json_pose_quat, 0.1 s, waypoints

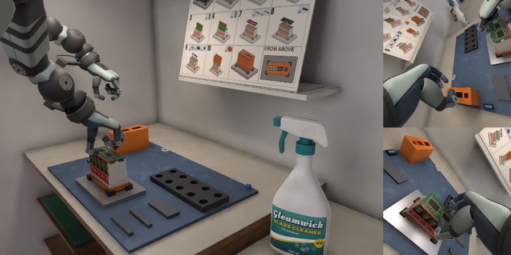R 448 52 104, 0 1 -100, 100 5 0, 21, tips 14 16 91, 14 63 91, 6 36 62, -8 34 55. L 545 265 185, 1 0 -100, -70 71 -1, 10, tips 15 -23 91, 14 -55 92, 5 -36 63, -8 -34 55. Base. Camera 192 -672 378, 55 79 -28, 81 -58 -2
{"right": {"position": [0.448, 0.052, 0.104], "rotation": [0.001, -0.690, -0.724, -0.002], "gripper": 0.021, "thumb": [0.014, 0.016, 0.091], "index": [0.014, 0.063, 0.091], "middle": [0.006, 0.036, 0.062], "ring": [-0.008, 0.034, 0.055]}, "left": {"position": [0.545, 0.265, 0.185], "rotation": [0.003, -0.380, 0.925, -0.003], "gripper": 0.010, "thumb": [0.015, -0.023, 0.091], "index": [0.014, -0.055, 0.092], "middle": [0.005, -0.036, 0.063], "ring": [-0.008, -0.034, 0.055]}, "base": [0.000, 0.000, 0.000]}

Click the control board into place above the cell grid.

{"right": {"position": [0.448, 0.051, 0.104], "rotation": [0.000, -0.688, -0.726, -0.003], "gripper": 0.019, "thumb": [0.014, 0.017, 0.091], "index": [0.014, 0.060, 0.091], "middle": [0.006, 0.037, 0.062]}, "left": {"position": [0.545, 0.266, 0.185], "rotation": [0.002, -0.382, 0.924, -0.003], "index": [0.015, -0.055, 0.092]}}
